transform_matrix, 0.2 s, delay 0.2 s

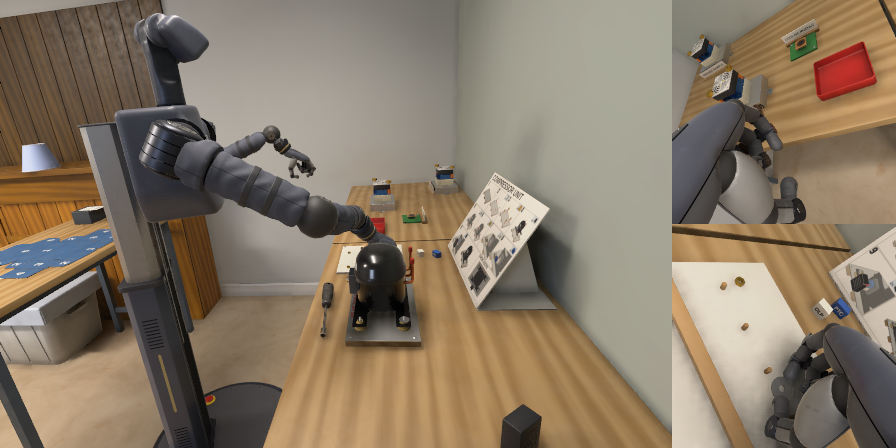R 597 3 4, 0 0 -100, 97 23 0, 8, tips 17 30 107, 18 63 108, 6 43 66, -10 40 59, -21 40 54. L 429 480 232, 0 0 -100, -100 0 0, 17, tips 17 -24 107, 17 -70 108, 6 -43 74, -10 -40 66, -21 -39 59. Base. Camera 219 -1053 538, 20 92 -32, 97 -24 -8
right matrix: -0.226 0.974 0.002 0.597 0.974 0.226 0.005 0.003 0.004 0.003 -1.000 0.004; gripper: 0.008; thumb: 0.017 0.030 0.107; index: 0.018 0.063 0.108; middle: 0.006 0.043 0.066; ring: -0.010 0.040 0.059; little: -0.021 0.040 0.054
left matrix: 0.000 -1.000 0.003 0.429 -1.000 0.000 -0.002 0.480 0.002 -0.003 -1.000 0.232; gripper: 0.017; thumb: 0.017 -0.024 0.107; index: 0.017 -0.070 0.108; middle: 0.006 -0.043 0.074; ring: -0.010 -0.040 0.066; little: -0.021 -0.039 0.059
base: 0.000 0.000 0.000

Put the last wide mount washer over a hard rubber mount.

right matrix: -0.226 0.974 -0.001 0.597 0.974 0.226 0.003 0.003 0.003 0.000 -1.000 0.008; gripper: 0.000; thumb: 0.017 0.033 0.105; index: 0.018 0.058 0.106; middle: 0.006 0.045 0.064; ring: -0.010 0.042 0.058; little: -0.021 0.040 0.053
left matrix: 0.000 -1.000 0.002 0.430 -1.000 0.000 -0.002 0.480 0.002 -0.002 -1.000 0.232; ring: -0.010 -0.041 0.066
